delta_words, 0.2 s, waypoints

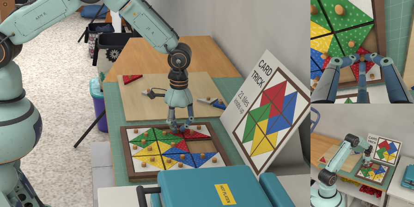R 87 801 1538, 0 100 0, 58 0 82, 14, tips 0 -16 147, 13 7 147, -12 7 146. Base. Camera 842, 1 42 91, 100 -2 0

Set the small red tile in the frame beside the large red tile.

R right 1 up 16 away 2 open 10t500495500i504502500m495503500
